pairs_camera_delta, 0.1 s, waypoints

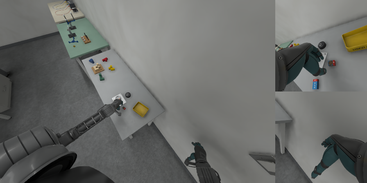R 366 413 631, -1 52 86, 60 -68 42, 96, tips 15 -12 123, 21 106 124, 4 106 125, -13 107 122. L -164 142 862, 2 48 88, -24 85 -46, 34, tips 15 -23 124, 24 -71 125, 7 -71 126, -10 -40 66. Base. Head 37 59. Camera 875, 0 -52 -86

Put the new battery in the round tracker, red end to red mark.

R: position x=+1 y=+0 z=+0 rotation rx=+0.1 ry=+0.4 rz=-0.3 | L: position x=-39 y=+4 z=-3 rotation rx=-0.2 ry=-19.7 rz=-31.5 grip=+1 thumb thumb_x=+0 thumb_y=+0 thumb_z=+0 index index_x=+0 index_y=+0 index_z=+0 middle middle_x=+0 middle_y=+0 middle_z=+0 ring ring_x=+0 ring_y=+0 ring_z=-1 | base forward=+0 left=+0 turn_left=+0.0 | head pan=-0.2 tilt=+0.0
